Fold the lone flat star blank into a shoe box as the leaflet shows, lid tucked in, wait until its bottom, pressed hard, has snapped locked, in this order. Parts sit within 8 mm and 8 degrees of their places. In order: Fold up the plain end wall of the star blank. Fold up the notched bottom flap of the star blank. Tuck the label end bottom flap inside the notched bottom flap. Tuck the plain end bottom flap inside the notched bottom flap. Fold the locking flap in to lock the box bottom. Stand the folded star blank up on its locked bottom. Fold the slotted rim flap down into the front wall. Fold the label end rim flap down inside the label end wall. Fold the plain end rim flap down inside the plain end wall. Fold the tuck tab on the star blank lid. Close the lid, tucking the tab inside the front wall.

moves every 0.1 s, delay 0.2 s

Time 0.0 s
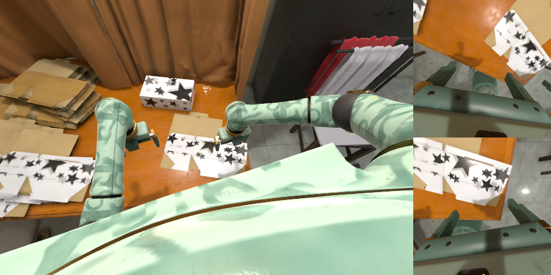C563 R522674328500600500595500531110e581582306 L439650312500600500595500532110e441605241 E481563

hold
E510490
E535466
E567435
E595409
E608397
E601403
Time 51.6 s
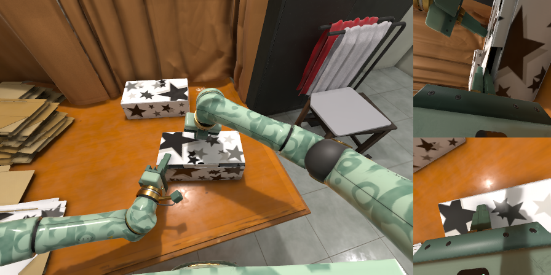C553 R488632349478594527597522502000e561581294 L466631328522513597501599487012e392591256 E497553

L498496494
L496496487
L494495475
L491493465
R501507499 L487489465e483493482
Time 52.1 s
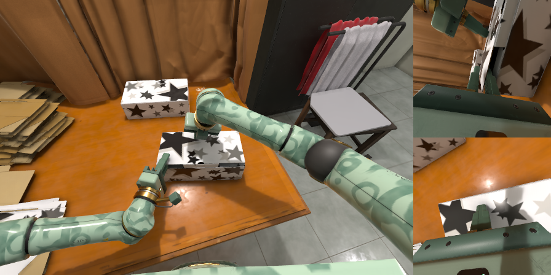C553 R488632349478594527597523502000e561581294 L465630324522514596501599486013e389590253 E497553

R501509499 L483485472
R500507500 L479479484
R500508500 L476475495
L479478501
L484483502
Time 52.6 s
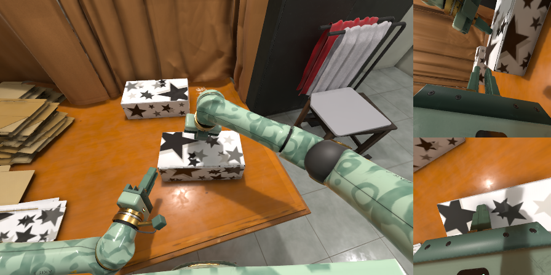C553 R488633350478594527597523502000e561582294 L456621310522514596500599485013e377582245 E497553

L491490502
hold
R501507500
R501505500
R500504500
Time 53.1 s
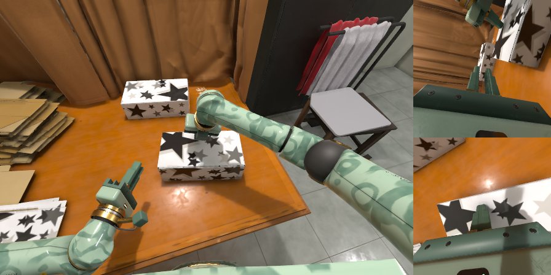C553 R488633350478594527597523502000e561582294 L450615310522514596500599486013e373577243 E497553

R500503500 L500500500
R500501500
R500500500
R500497500
R500494500
R500486499
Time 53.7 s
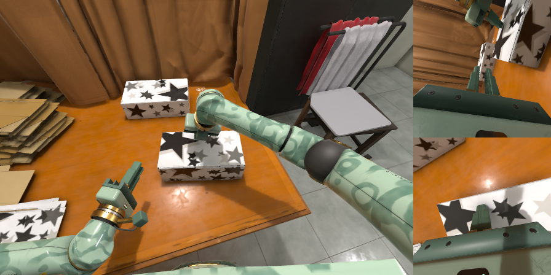C553 R488632349478594527597522502000e561581294 L450615310522514596501599486013e374577243 E497553

R501480499
R501485500
hold
hold
hold
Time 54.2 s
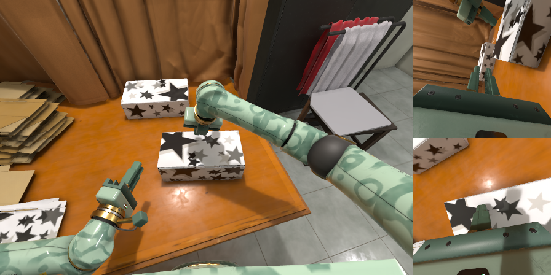C553 R488626349478594527597522502000e562579295 L450615310522514596501599486013e374577243 E497553

R509486488501500500540 L500500500500500500540
R519473477501500500540 L500500500500500500540
R523469473500500500540 L501499499500500501540
R522471474499500500540 L501499499500500501540
R518475478499500500540 L500500500500500500540
R514481483499500499539 L500500500500500499528
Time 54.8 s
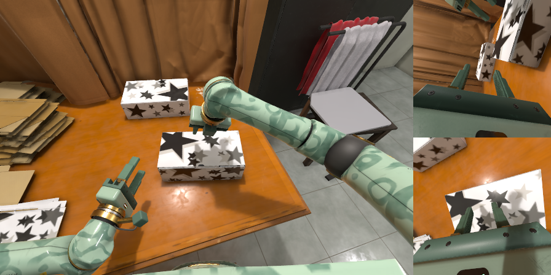C553 R496616340478593528597523502056e574578295 L450615310522514596500599486067e373577243 E497553

R508489490
hold
hold
hold
hold
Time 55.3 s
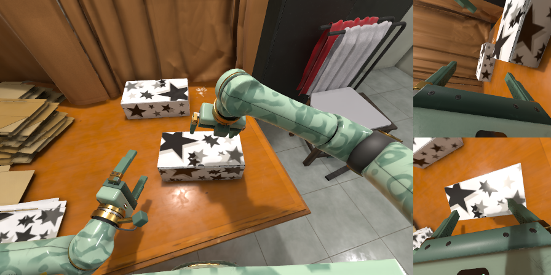C553 R501609334478594527598522502110e579575295 L450615310522514596501599486110e374577243 E497553

hold
hold
hold
hold
hold
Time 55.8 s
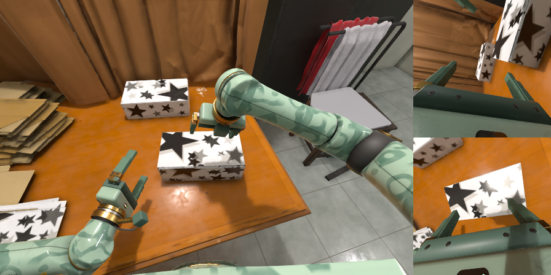C553 R501609334478594527598522502110e579575295 L450615310522514596501599486110e374577243 E497553

hold
hold
hold
hold
hold
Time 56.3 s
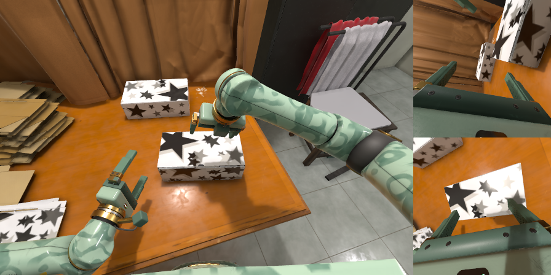C553 R501609334478594527598522502110e579575295 L450615310522514596501599486110e374577243 E497553

done
